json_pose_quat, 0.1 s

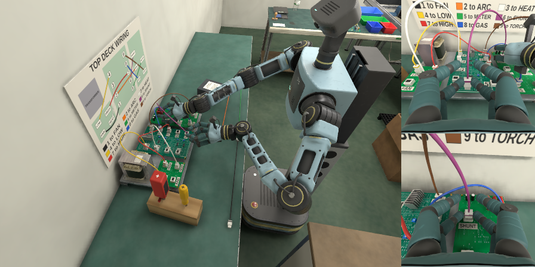R 706 70 83, 90 1 -44, 3 -100 4, 25, tips 19 -20 131, 19 22 132, -19 16 130, -19 -16 130. L 527 219 134, 97 1 -26, 1 -100 1, 21, tips 19 17 131, 19 -20 131, -19 -13 130, -19 11 130. Base. Camera 371 840 822, 13 -67 -73, -98 -18 0
{"right": {"position": [0.706, 0.070, 0.083], "rotation": [0.008, 0.850, 0.024, 0.527], "gripper": 0.025, "thumb": [0.019, -0.020, 0.131], "index": [0.019, 0.022, 0.132], "middle": [-0.019, 0.016, 0.130], "ring": [-0.019, -0.016, 0.130]}, "left": {"position": [0.527, 0.219, 0.134], "rotation": [0.003, 0.794, 0.008, 0.608], "gripper": 0.021, "thumb": [0.019, 0.017, 0.131], "index": [0.019, -0.020, 0.131], "middle": [-0.019, -0.013, 0.130], "ring": [-0.019, 0.011, 0.130]}, "base": [0.000, 0.000, 0.000]}

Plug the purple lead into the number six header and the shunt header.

{"right": {"position": [0.700, 0.070, 0.094], "gripper": 0.026, "thumb": [0.019, -0.021, 0.131], "index": [0.019, 0.021, 0.131], "middle": [-0.019, 0.019, 0.130], "ring": [-0.019, -0.020, 0.130]}, "left": {"thumb": [0.019, 0.016, 0.131], "middle": [-0.019, 0.028, 0.099], "ring": [-0.019, -0.029, 0.098]}}
